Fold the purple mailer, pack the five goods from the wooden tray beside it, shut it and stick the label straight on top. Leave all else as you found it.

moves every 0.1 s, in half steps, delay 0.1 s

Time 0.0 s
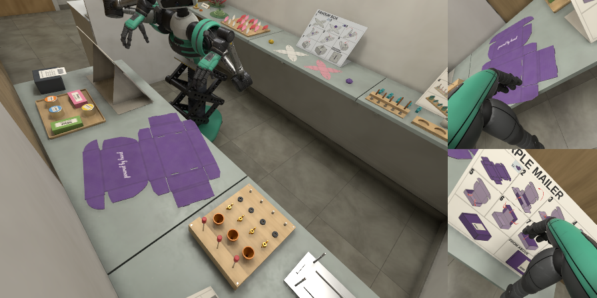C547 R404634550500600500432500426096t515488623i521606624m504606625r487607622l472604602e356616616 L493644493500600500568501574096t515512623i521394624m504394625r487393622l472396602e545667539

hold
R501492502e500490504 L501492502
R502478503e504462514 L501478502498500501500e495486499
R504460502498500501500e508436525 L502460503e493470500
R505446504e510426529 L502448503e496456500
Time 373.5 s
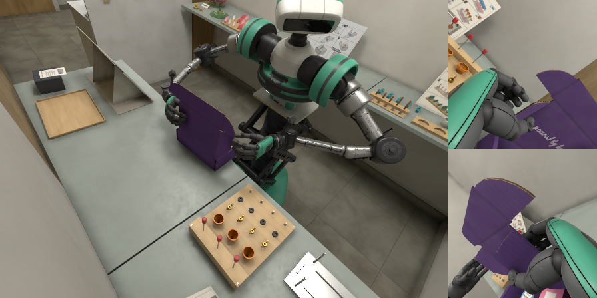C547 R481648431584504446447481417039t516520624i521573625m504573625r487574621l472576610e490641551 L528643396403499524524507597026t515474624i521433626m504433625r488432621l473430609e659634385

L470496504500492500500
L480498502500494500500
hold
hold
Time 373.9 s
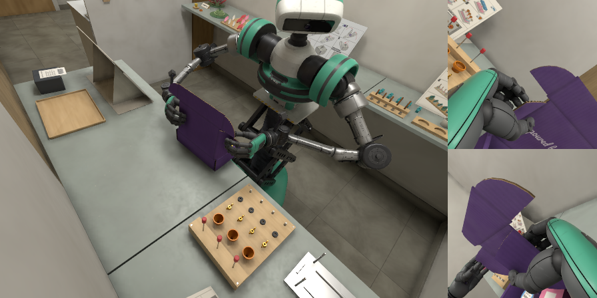C547 R481648431584504446447481417039t515520624i521573625m504573625r487574621l472576610e490641551 L522643396402499519519507598026t515474624i521433626m504433625r488432621l473430609e653642387

Rt500502501
Lt500497500i500503500m500503500r500503500l500503500
Lt500494500i500505500m500505500r500505500l500505500
Rt500502500 Li500506500m500505500r500505500l500505500
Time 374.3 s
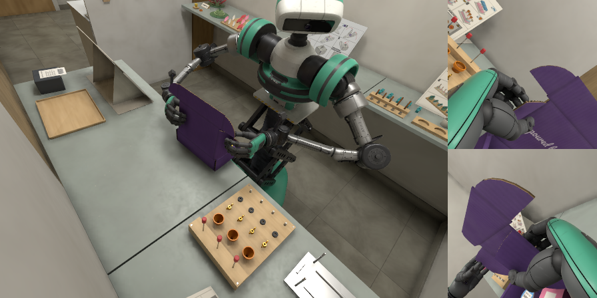C547 R481648431584504446447481417038t515520625i521573625m504573625r487574621l472576610e490641551 L522643396402499518518507598023t515472624i521434626m504435625r488434621l473432609e653642387

Lt500495500i500506500m500505500r500505500l500506500
Lt500496500i500506500m500505500r500505500l500506500
Lt500496500i500506500m500505500r500505500l500506500
Rt500501499 Lt500495500i500506500m500506500r500505500l500506500
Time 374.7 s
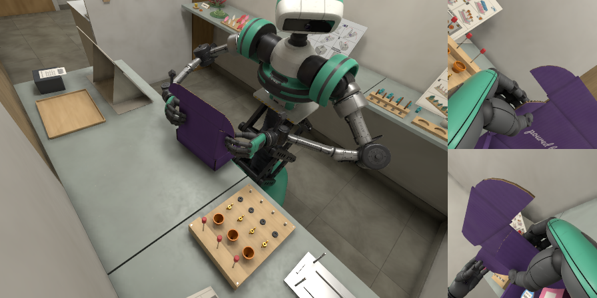C547 R481648431584504446447481417038t515521625i521573625m504573625r487574621l472576610e490641551 L522643396402499518518507598008t515465625i521442626m504442626r488441622l472440610e653642387

Lt500495500i500501500m500506500r500505500l500506500
Lt500495500m500506500r500505500l500505500
Lm500501499r500505500
Lt501493497i500507498m500503498r500506500l500505500
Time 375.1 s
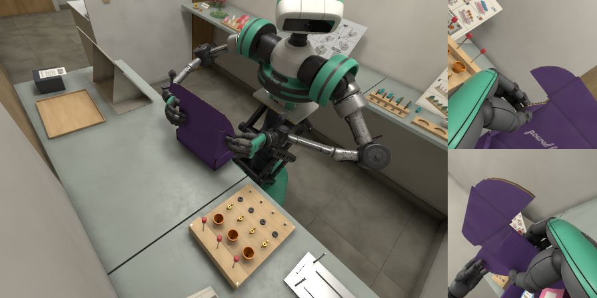C547 R482648431584504446447481417038t515520624i521573625m504573625r487574621l472576610e490641551 L522643396402499518518507598002t515462625i521444626m504446627r487446622l472446610e653642387

Lt502485494i499511497m501505497r500502499
Lt502480491i499512495m501507496r501504498
Li499510496m501506497r501504498
Lt502480492r501503499l501501499
hold
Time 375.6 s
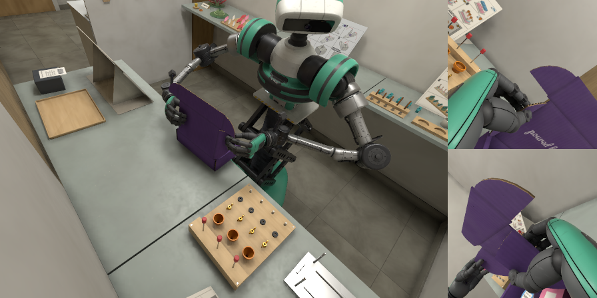C547 R481648431584504446447481417038t515520624i521573625m504573625r487574621l472576610e490641551 L522643396402499518518507598000t515461624i521448625m505447625r488448622l472450609e653642387

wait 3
R499500494 L500500496
R497500488502502499500 L497500488
R495500480 L493500476
R493500472500502500500t499501500 L490500467502502499500
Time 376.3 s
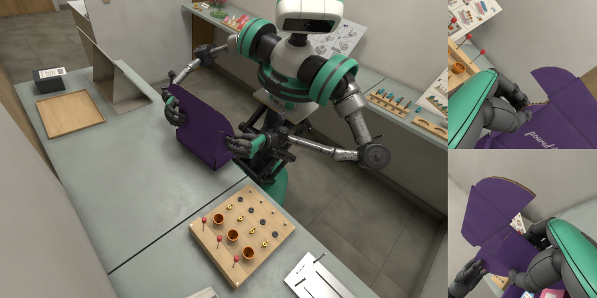C547 R481648429583504445447482418038t516520624i521573625m504573625r487574621l472576610e490641550 L522643395402499519518507598000t515461624i521448625m505447625r488448622l472450609e653642387

R491500466 L488502463502504499500
R491500466500504500500 L488502460
R492500467 L488504460500502500500
R493498469500504500500 L490504464
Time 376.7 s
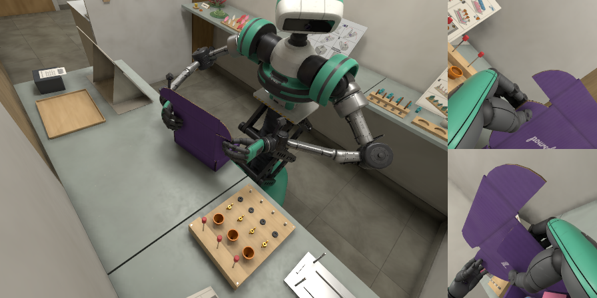C547 R479648423583503444445481418039t515520624i521574625m504573625r487574621l472576610e489643545 L519642388402499521521507598000t516460624i521447625m505448625r488449621l473450609e652640385

R495498480 L493504476t500481492i499511495m500504498r500502499l499500500
hold
hold
Ri500498500
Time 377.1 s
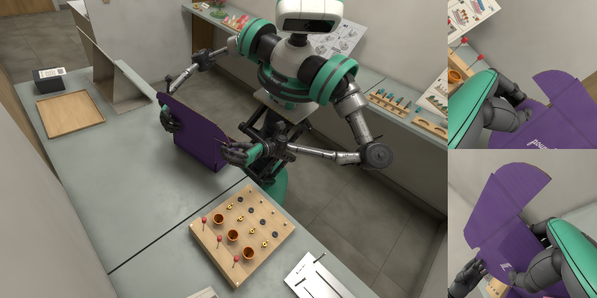C547 R478648419582503443444481419039t515520624i521574625m504573625r487574621l472576610e488643541 L518642384402499521521508597000t517459624i521446626m504448625r488450621l472450609e651639384

Rt499502501 Li499513495l500501500
hold
R498500501502496496500t499499500i501500500m500502500r500502500l500502500 L504502502502496499500
R497500506509490492500 L506500510503492498500
R494500510514486489500t499499499 L510500517503488498500
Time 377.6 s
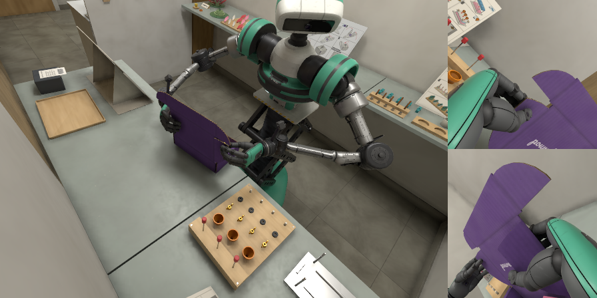C547 R478648419582503444445482418040t515519625i521575626m504574625r487575621l472576610e488643541 L518642384402499520520507598000t517459624i521446626m504448625r488450621l472450609e651640385

R493498511515486486500i500499500 L511500519503486498500t499482493m500504499
R491498512515486486500 L511500519505484497500
R493500511515484486500t501503500 L512500521505484497500
R493500509513488490500t502504500i499497499e485474490 L509500520503486498500
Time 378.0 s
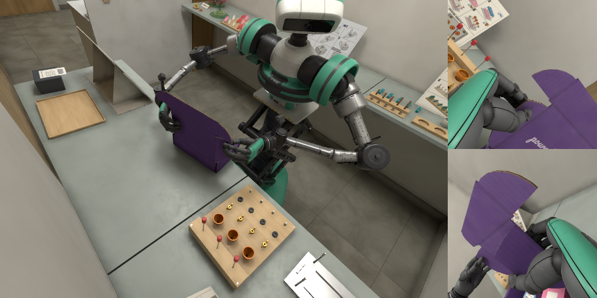C547 R477648422588501452452496412047t513515625i522577626m504576626r487576621l472578610e486639540 L520642387401501511511505599000t516460624i521447626m504448626r488449621l472450610e650642386

R497498506505494497500e488478495 L503500517502486499500
R499498505500496500500r500498500l500499500 L499500514502486499500
R500500504t503511499i500494499m500496499r500494500l500495500 L497500515503486501500l502502499
R502498503498498501500t503518497i500490499m500494498r500498500 L495500515501488502500
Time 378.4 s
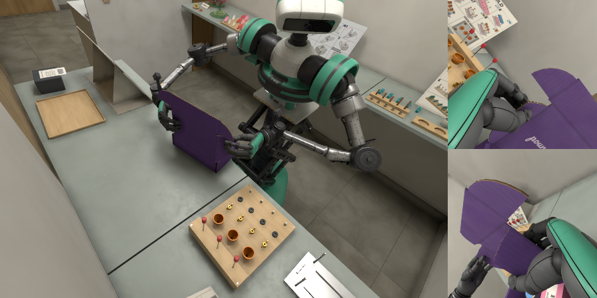C547 R477648423591499458458502409049t512513625i521578625m504578626r487577621l472578610e484636539 L521642391400502501501503600000t516460624i521447625m504448626r488449622l472450610e647648388

R505498504t504524495i500488498m500493498r500498500 L490500511
R505498504498500501500r500498500 L486500508500498500500
R508498502t502517497i500490499r500497500 L486500508500498500500
R508500502498500504500t499501500m500497500l500496500 L486502508
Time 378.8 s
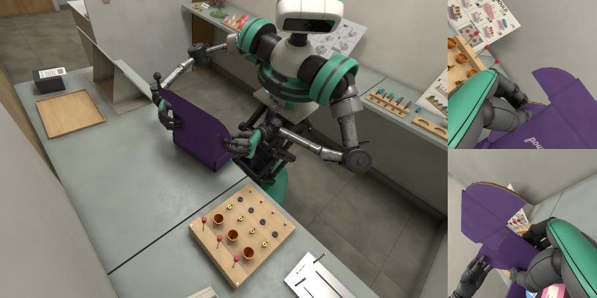C547 R477648424591500458458501409024t516531622i521570624m504571624r487574621l472573610e484636540 L519642393400501495495503600000t516460624i521447625m504448626r488449622l472450609e642654391

R506500503498504504500t498496502m500498501l500495500 L483502507
R506500506498506501500t498495502i500499501 L481502507503504501500
R504500507498506501500l500497500 L479502508
R502500503498506501500l500497500 L482500506
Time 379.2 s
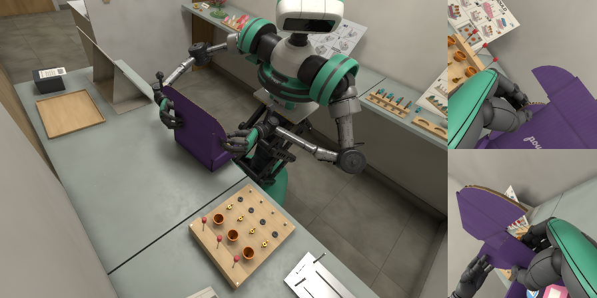C547 R478647425590500455455499410026t514527623i521568625m504569625r487572621l472568610e484636542 L517642394400501495495503600000t516461624i521448625m504448626r488449622l473451609e640655392

R503500501m500499500 L490500503t499481492i499510496m500504498l500501500
Rt501500500
L498500501500502500500
Rt501499500
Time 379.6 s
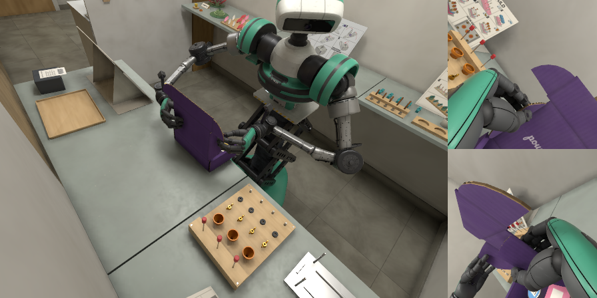C547 R478647426588500453453498412028t513525624i521569625m504569625r487572621l472566610e485636544 L515642395400501496496502600000t515461624i521448625m504447626r488448622l472451609e638656393

hold
Ri500499500 Lt500490496i499505498m500502499r500502499
Rt500501500i500499500 Lt501500500i500501500m500501500r500500501
Rt500501500i500501500m500501500r500501500l500501500 Lt500501500i500499500m500499500r500499500l500499500
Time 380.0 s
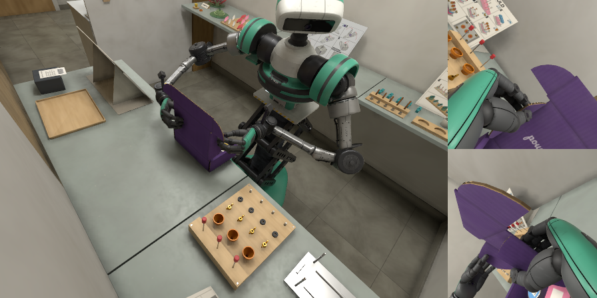C547 R478648426588500453453498412030t514523624i521569625m504568625r487572621l472566610e485636544 L515642395400501496496503600000t515461624i521447625m504447626r487448622l472451609e638656392

Rt500499500i500502500m500502500r500502500l500502500 Lt500501500i500498500m500498500r500498500l499498500
Rt500498500i500503500m500503500r500503500l500503500 L498500501t499501500i500497500m500497500r500497500l500496500
Rt500497500i500503500m500504500r500504500l500504500 Lt500502500i500497500m500497500r500497500l500496500
Rt500494500i500507500m500506500r500505500l500510500 Lt500508500i500490500m500490500r500490500l500489500
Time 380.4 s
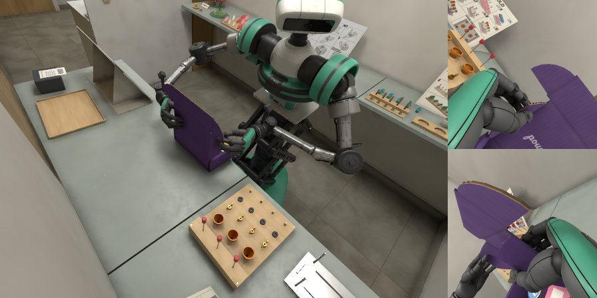C547 R478648426588500453453498412034t514522624i521571625m504570625r487574621l472567610e485636544 L514643395400501496496503600003t516463625i521445626m504445626r487446622l472449609e638656392

Rt501494500m500505500r500503500l500512500 Lt500513500i500485499m500486499r500490499l501485500
Rt501495500r500501500 Lt500516500i500482500m500484500r500487499l500480500
Rt501497500m500502500l500503499 Lt500511500i500489500m500489500r500490500
Rt501499500 Lr500490500l500490500
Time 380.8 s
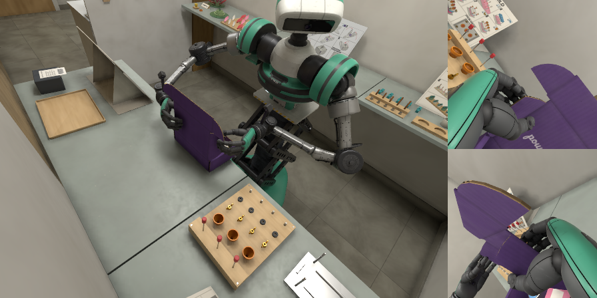C547 R478648426588500453453498412048t514514624i521577625m504576625r487578621l472580610e485636544 L514643395400501496496502600030t515475625i521430625m504431625r487435621l472433609e638656392

Rt501501500
Rt501502500 Lr500497500
Rt501503500
Rt501503500
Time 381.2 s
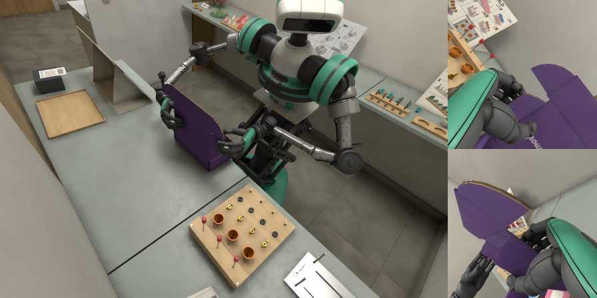C547 R478648426588500453453498412050t515512624i521578625m504577625r487578621l472580609e485636544 L514643395400501496496502600041t515481625i521425625m504425625r487425621l472423609e638656392

Rt501504500 Li500501500
R494500506
R484500516t500504500
R476500526 L509500499500504500500
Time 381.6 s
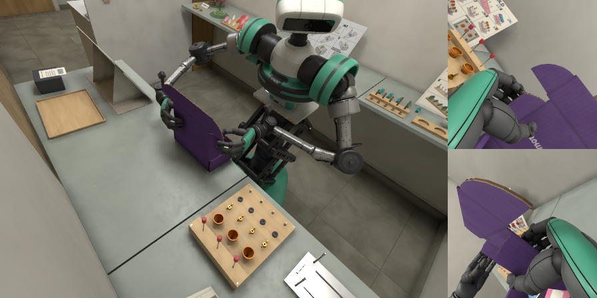C547 R478648426588500453453498412048t516515624i521578625m504577625r487578621l472580609e485636544 L514643395400501496496502600041t515481625i521426625m504425625r487425621l472423609e638656392

R473500530 L524500497499514498500
R469500542501504502500r500498500l500499500 L535500496501522497500
R460500558502512503500t500508499i500495499m500498500r500495500l501495500 L539500496501524497500
R454502576505520504500t501514498i499492499m500496499 L542502496498526497500
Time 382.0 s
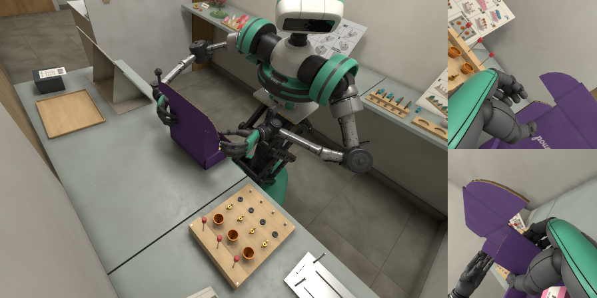C547 R473648432588501452452499412049t515515624i521579626m504579625r487578621l472579609e485634547 L519643395400502505505502600041t515481625i521426625m504425625r487425621l472423609e645650389

R453506586508528505500t502518497i499490499m500494499r500498500 L545504497498532497500
R473512588507526508500t501513498i499493499r500498500 L543510498500538496500
R505520588507516508500t501507499l500497500 L542518496499542494500
R535526579509506507500t500502500i500497500m500497500 L539522496498542492500
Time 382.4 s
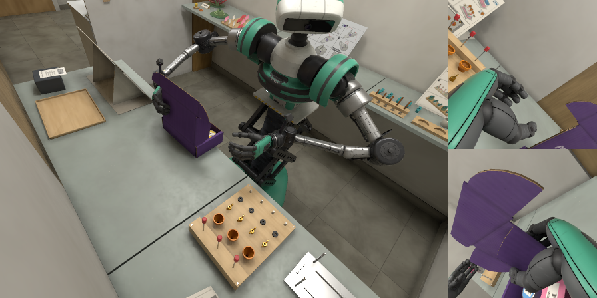C547 R464650451577507436436499423033t516525623i521572625m504574624r487575622l473575609e491622567 L529644395405505531531502595041t515481625i521426625m504425625r487425621l472423609e662625384

R552530572509502507500t499500501i500500501l499500500 L537522497498542492500
R556532564507498508500t499499501m500499501r500499500 L535522496499540494500
R559536556508496505500t499500500m500501501l495499501 L533522497499536494500
R558536552506494503500i500501500m500502501r500499500l495498501 L530520499499534494500
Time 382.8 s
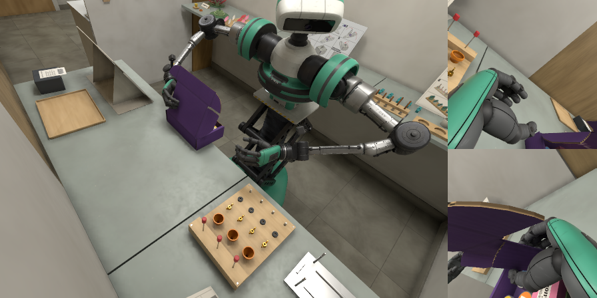C547 R473654465574515435434498425037t516520625i521572625m505573625r488577622l477578608e495608575 L537649395418510557557502582041t515481625i521426625m504425625r487425621l472423609e665611383

R567538547508494502500t500501499r499499500l495498501 L532526518498534492500
R577536540506494503500t499501500m499500500l499499500 L537536543495534491500
R585540538506492506500i500501500r500499500 L538542564493528492500
R585538534506492506500t500497500i500504500m500503500r500501500l500503500 L533542576491520493500
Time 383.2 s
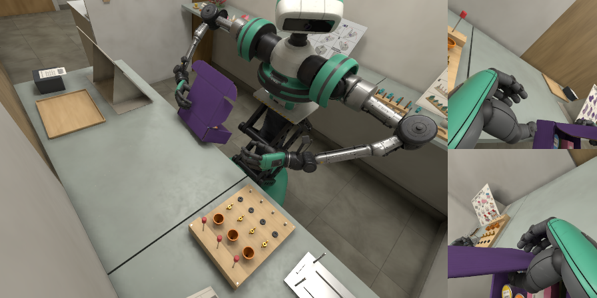C547 R485661474576520438436500423039t515519624i521573625m504574626r487577622l472577609e497600577 L543655400433515572573500568041t515481625i521426625m504425625r487425621l472423609e666608383

R581536520505492504500i500505500l500504500 L530540582491514493500
R575532502504494502500t503498500l500503500 L529540585491512493500
R563528481 L517538580494512494500
R551522465501498502500 L500534574495510496500
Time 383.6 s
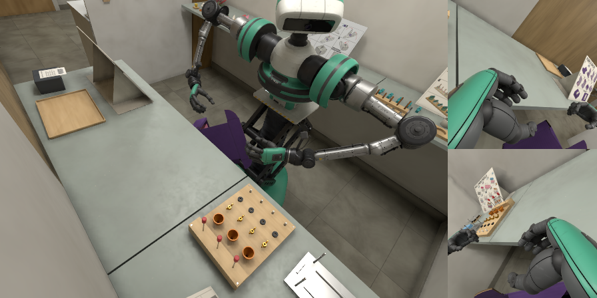C547 R502669478577525442440500420046t515516625i521577625m504577626r487577622l473580609e498597578 L551664416442523578581500559041t515481625i521426625m504425625r487425621l472423609e666609384

R533514469 L481528562
Rt499501500 L467520550497502499500
R501500497 L470512532
L485504514
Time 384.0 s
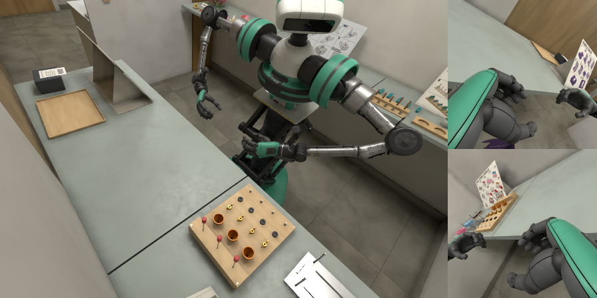C547 R510673473578526443441500420047t515516625i521578625m504577626r487578622l473580609e497603577 L548670430446526580583500556041t515481625i521426625m504425625r487425621l472423609e666622386

hold
hold
hold
hold
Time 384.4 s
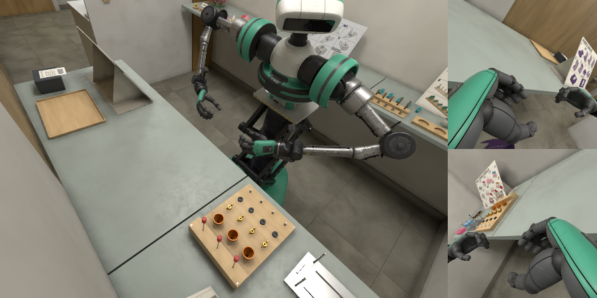C547 R509672473578526443441500420046t515517625i521578625m504577626r487578622l473580609e497603577 L546671432446526580583500555041t515481625i521426625m504425625r487425621l472423609e665626387

hold
R498500501
hold
hold
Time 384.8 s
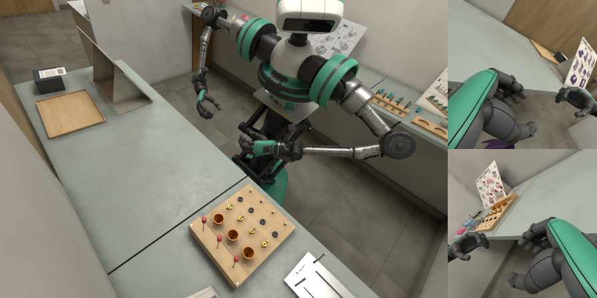C547 R509672473578526443441500420046t515517625i521578625m504577626r487578622l473580609e497603577 L546671432446526580583500555041t515481625i521426625m504425625r487425621l472423609e665626387

R506544503513510490500 L510544494509490488500
R510590506523522480500 L523590489518480475500e513530522
R513610506528528477500 L529612485521476469500e517540532
R513610506530526476500 L526610485520478467500e519548544
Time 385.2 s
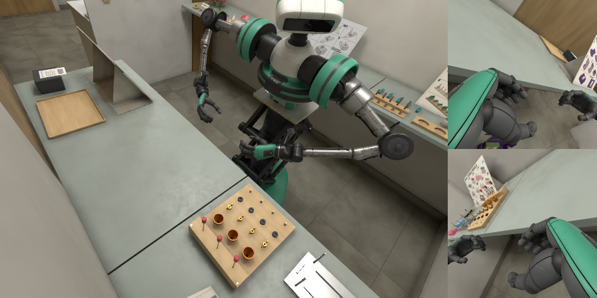C547 R510682473575525439435511424046t515517625i521578625m504577626r487578622l473580609e497607577 L548680430443526578579490561041t515481625i521426625m504425625r487425621l472423609e667629389

R513610506530526476500 L526608485520478467500e523554559
R513610506531528477500 L528610484520476467500
R511608507531528477500 L528610484521476469500
R511608507531526477500 L528610484521476469500e517564592
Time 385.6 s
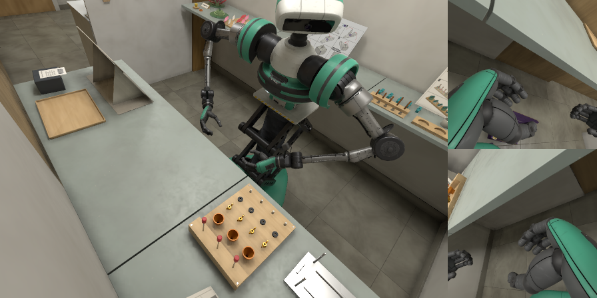C547 R513705474567526431427537443046t515517625i521578625m504577626r487578622l473580609e498621576 L553703427437528572563463569041t515481625i521426625m504425625r487425621l472423609e671639400

R512608505531526477500 L526610485520476467500e510566601
R511608503531526477500 L527610487520476467500e500560595
R510610506531528477500 L526610485518476468500e487554577
R511610503531526477500 L526610485520476467500e478550564
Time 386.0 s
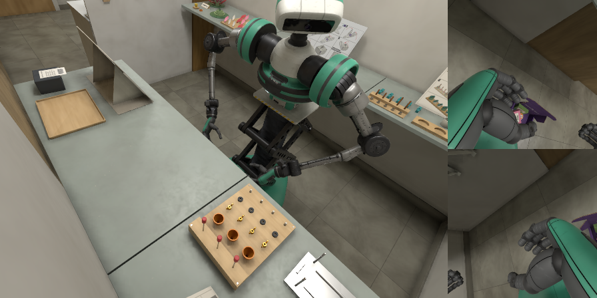C547 R515728475559531425427560467046t515517625i521578625m504577626r487578622l473580609e504635574 L558726424432532566539440570041t515481625i521426625m504425625r487425621l472423609e672652417

R510610508531526477500e619598502 L526608485520476467500e470546555
R506610510531528477500 L523606484520476467500e462544546
R509612516531530477500 L526608485520476467500e454544536
R508604509529526478500 L522600487517478469500e451538524
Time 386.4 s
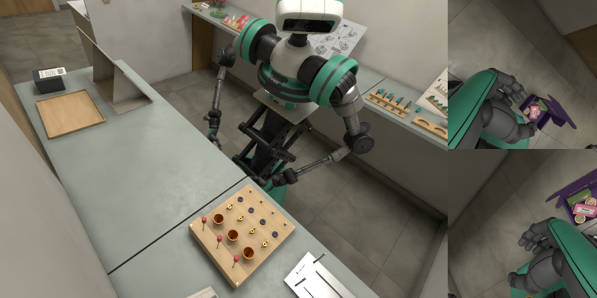C547 R518751476550537422436576495046t515517625i521578625m504577626r487578622l473580609e524654573 L564750420429538559512424564041t515481625i521426625m504425625r487425621l472423609e666661427

R508566505520516486500 L514564492511486480500e467524515
R502524499 L504524495
hold
hold
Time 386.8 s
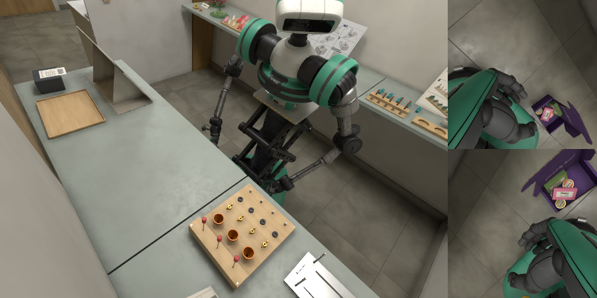C547 R519765477545543422445582513046t515517625i521578625m504577626r487578622l473580609e533663566 L567764418428543555494418556041t515481625i521426625m504425625r487425621l472423609e659667430

hold
hold
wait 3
L497500499t504498500i500496500
Lt527485498i501478499m500487503r500495501
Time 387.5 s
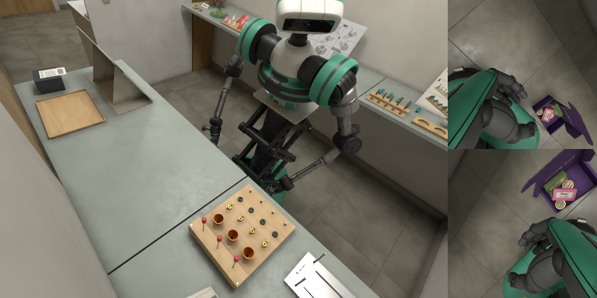C547 R519765476545543422444582513046t515517625i521578625m504577626r487578622l473580609e533663566 L567764418429543555494418557041t516481625i521426625m504425625r487425621l472423609e659667431

Lt548463486i503455491m500462501r499480501l497492499
Lt547445469i504447480m500441490r497458496l493480495
Lt520437457i504457475m501443478r496446483l490466485
Lt493449462i503477483m501467482r497458481l491466479
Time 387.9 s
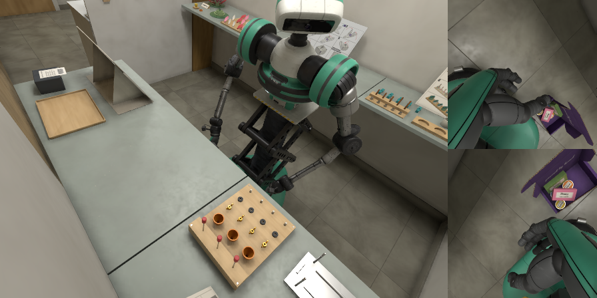C547 R519765476545543422444582513046t515517625i521578625m504577626r487578622l473580609e533663566 L567764418429543555494418557049t564448612i524382617m504387627r486403623l469414608e659667431

Lt486471479i502489490m500487490r498478485l495479485
Lt491489491i501495495m500492493r499490491
Lt494496499m500493494r499493493l499495495
Rt505502500i501504500m500501500 Lm500495495
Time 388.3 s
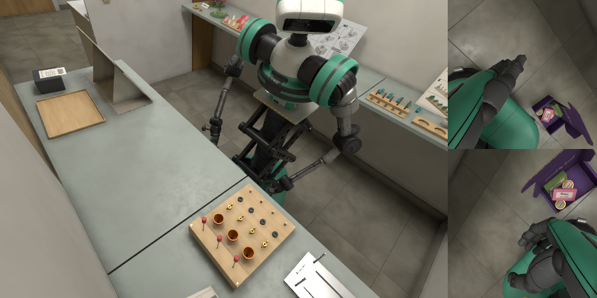C547 R519765476545543422444582513046t515517625i521578625m504577626r487578622l473580609e533663566 L567764418429543555494418557029t559398574i527357598m504350605r483359601l461381589e659667431

Rt529515498i502519499m500512502r500505500l500501500 Lr500498497
Rt549537486i503541491m500534501r499524500l497508498 Lt499499500m500498497
Rt547557469i505555476m500556491r497543493l492523492 Lm500497497
Rt520565457m500553482r496554480l490532485 Lt500500499
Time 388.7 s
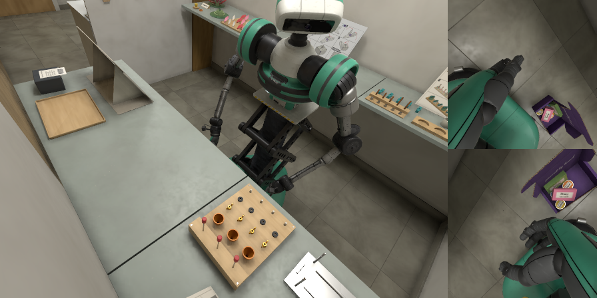C547 R519765476545543422444582513050t545531622i523599624m504592628r487586623l472582609e533663566 L567764418429543555494418557029t556396575i527356597m504349605r482356598l460377585e659667431

Rt492554461m500540475r497540478l491531481 Lt499499500
Rt483531478i501507493r498521484l496517487 Lm500499498
Rt488511494i500505494r499508492l498507493 Lm500500499
Rt494503500l499503496 Lt501500500m500501500
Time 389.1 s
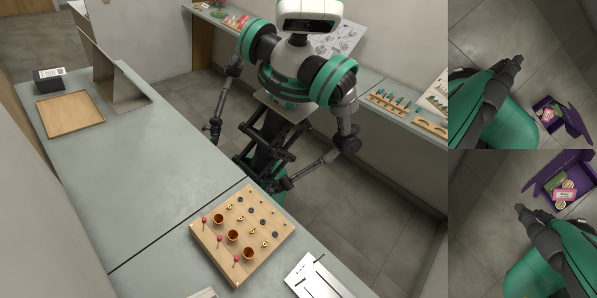C547 R519765476545543422444582513029t562601575i527640601m504651605r483641601l461619590e533663566 L567764418429543555494418557030t556396574i527356597m504346602r482355597l460377585e659667431

Rl499503496 B500498499
Rr500501499 B500491496
B500480492
Rt501500500 L499498503t498499500 B499469487
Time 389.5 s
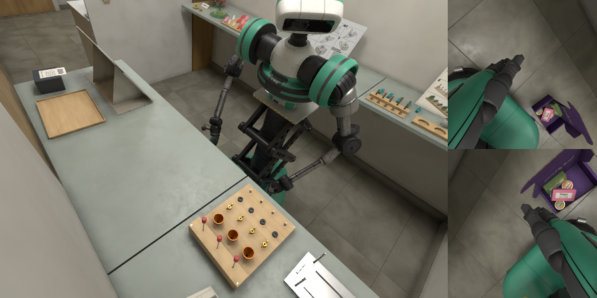C547 R518765478545544422444582514029t556604575i526643597m504653602r482645598l460622586e533663567 L566764419429543555495418557030t557396574i527356597m504347602r482355597l460377585e657667431

Rt501500500 B499460483
B498454479
Rt498501500 Lt501500500 B498449477
Rt499500500 B498446476
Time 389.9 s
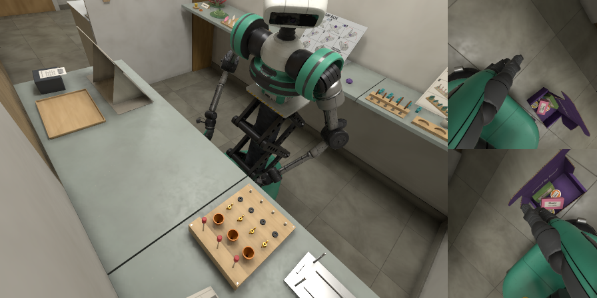C547 R506765496540543419445582517030t557604574i526643597m504653602r482645597l460623585e525663588 L550764435432543559498418557029t555396574i527356597m504347602r482355597l460377585e640667444

B498444476
Lt499500500 B498446476
B498449477
Lt499500500 B499456480
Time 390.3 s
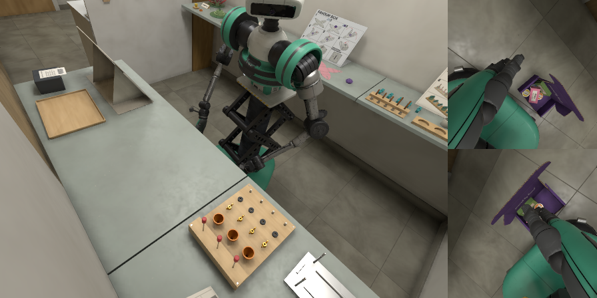C547 R494765518535543417446582520029t555604574i526643597m504653602r482645597l460623585e519663605 L534764454436543563501418557030t557397574i527356597m504347602r482355597l460377585e627667455

Lt498499500 B499463484
Lt499499500 B499473488
B499483492
Lt501501500 B501492497
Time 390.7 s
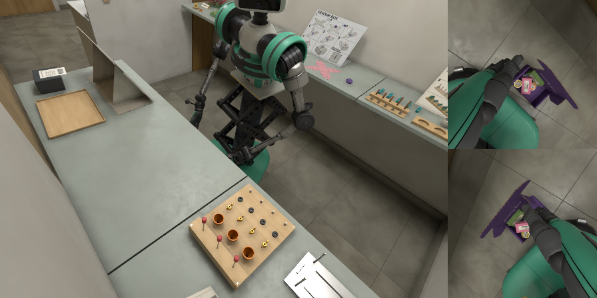C547 R485765535531543415447582522030t556604574i526643597m504653602r482645597l460623585e515663620 L522764469439544566504418557029t556396574i527356597m504347602r482355597l460377585e615667466

B506488500
Lt500500501 B514477500
B519467500
B519467500
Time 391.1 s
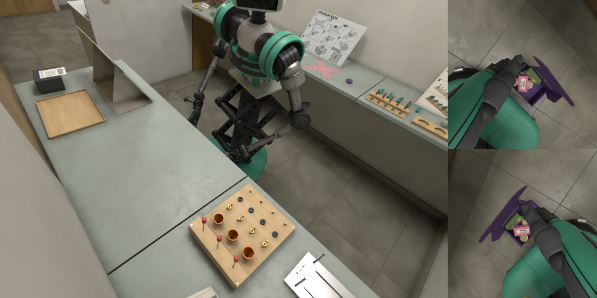C547 R481765538530544415447581523030t556604574i526643597m504653602r482645597l460623585e510663625 L517764472439542567505418557030t556397574i527356597m504347602r482355597l460377585e609667469

B514474500
hold
hold
hold
